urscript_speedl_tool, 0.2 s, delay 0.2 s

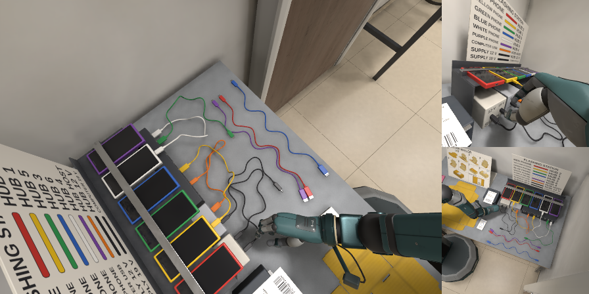R 77 607 -38, -52 80 -30, -80 -34 49, 10, tips 15 29 124, 15 64 126, 6 44 75. Base. Camera 719, -5 95 31, 100 5 0

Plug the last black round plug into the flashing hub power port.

speedl(in_tool([0.002, 0.000, -0.047, 0.12, -0.67, -0.89]), a=5)
rq_move(228)
set_thumb([0.000, 0.000, 0.000])
set_index([0.000, 0.000, 0.000])
set_middle([0.000, 0.000, 0.000])
set_base([0.000, 0.000, 0.00])
